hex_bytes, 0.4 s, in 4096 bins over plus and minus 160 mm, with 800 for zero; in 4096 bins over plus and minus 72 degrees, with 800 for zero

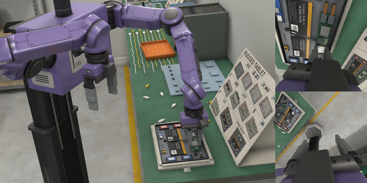R -148 549 1023, 0 100 0, -49 0 -87, 94. L 142 851 1191, 1 100 0, 100 -1 7, 23. Base. Camera 882, -4 46 88, 100 8 0

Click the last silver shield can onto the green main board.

8008008008008008000007FE8027BF80B7FB80097F800800800
